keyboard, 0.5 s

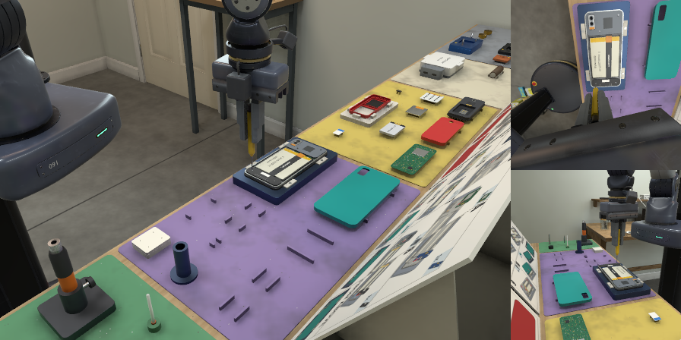R -11 348 639, 0 100 0, 88 0 -47, 11. Base. Camera 449, -1 55 83, 100 1 0

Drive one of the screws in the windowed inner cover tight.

> d2 q63 x11
